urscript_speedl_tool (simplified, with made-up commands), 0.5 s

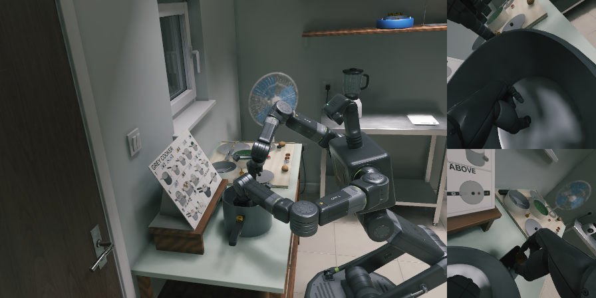R 79 778 1483, 0 100 1, -17 -1 99, 11, tips 14 28 124, 15 64 125, 7 44 63, -10 42 56, -22 42 51. L 41 888 1355, 0 99 -15, 8 -15 -99, 19, tips 15 -23 125, 15 -71 126, 6 -43 75, -10 -40 66, -22 -39 60. Base. Camera 911, -3 38 92, 100 7 0

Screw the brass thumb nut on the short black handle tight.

right: speedl(in_tool([0.001, 0.000, -0.001, 0.00, 0.00, -1.28]), a=5)
right: rq_move(212)
right: set_thumb([0.000, -0.011, 0.000])
right: set_index([0.000, 0.007, 0.001])
right: set_middle([0.000, 0.000, 0.000])
right: set_ring([0.000, 0.000, 0.000])
right: set_little([0.000, 0.000, 0.000])
left: speedl(in_tool([0.000, -0.001, 0.000, 0.00, 0.00, 0.00]), a=5)
left: rq_move(190)
left: set_thumb([0.000, 0.000, 0.000])
left: set_index([0.000, 0.000, 0.000])
left: set_middle([0.000, 0.000, 0.000])
left: set_ring([0.000, 0.000, 0.000])
left: set_little([0.000, 0.000, 0.000])
set_base([0.000, 0.000, 0.000])
